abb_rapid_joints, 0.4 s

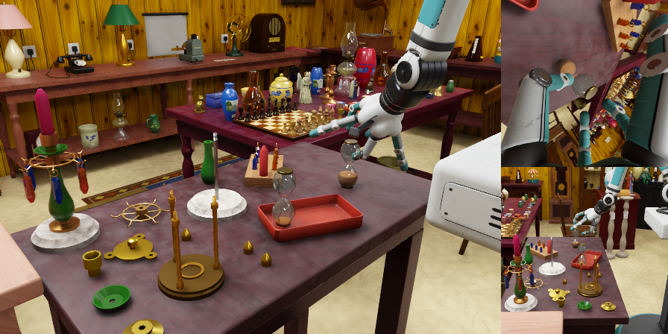R joints 20 23 141 1 -26 30, 521 -169 130, 63 -24 -74, 43 -69 58, 65, tips 0 -41 146, 112 -36 129, 24 32 146, -24 33 147, -112 -36 130. Torso joints 718. Camera -24 628 433, 71 -60 -37, -65 -76 0
MoveAbsJ [20.0,23.0,141.1,0.7,-26.3,29.5], vmax, fine, tool0;
g_MoveTo 65.0;
Set_thumb [0.0,-40.8,146.1];
Set_index [112.3,-36.5,129.1];
Set_middle [23.8,32.3,146.1];
Set_ring [-23.8,32.8,146.6];
Set_little [-111.9,-36.4,130.1];
Set_torso [718.3];

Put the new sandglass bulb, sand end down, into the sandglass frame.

MoveAbsJ [20.1,30.3,136.1,-0.1,-28.6,29.8], vmax, fine, tool0;
g_MoveTo 64.8;
Set_thumb [0.0,-40.4,146.1];
Set_index [112.4,-36.4,129.0];
Set_middle [23.2,32.2,146.1];
Set_ring [-24.2,32.2,146.5];
Set_little [-112.0,-36.2,130.1];
